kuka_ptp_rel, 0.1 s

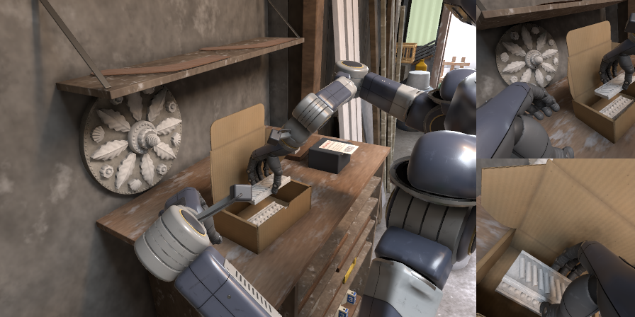R joints 16 101 -88 105 64 -90 100, 464 6 117, 1 9 -100, 99 -16 0, 45, tips 14 17 124, 21 76 125, 4 77 125, -13 77 121, -27 73 109. L joints 77 56 -47 100 104 -86 -11, 435 273 179, 6 -57 -82, -81 45 -38, 56, tips 15 -11 125, 21 -82 125, 4 -82 125, -13 -83 122, -27 -85 109. Torso joints 503. Base. Camera 84 678 559, 51 -75 -42, -84 -54 -6

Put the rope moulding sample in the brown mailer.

R: PTP_REL {A1 0.06, A2 -2.47, A3 -2.43, A4 0.24, A5 -3.00, A6 1.48, A7 0.94}
R: GRIP(29.8)
R: SET_thumb({thumb_x 1.2, thumb_y 9.9, thumb_z -3.9})
R: SET_index({index_x -0.8, index_y -5.4, index_z -1.2})
R: SET_middle({middle_x 0.9, middle_y -2.3, middle_z -0.1})
R: SET_ring({ring_x 0.7, ring_y -1.4, ring_z -0.3})
L: PTP_REL {A1 -0.06, A2 0.04, A3 -0.02, A4 -0.03, A5 -0.03, A6 0.04, A7 0.03}
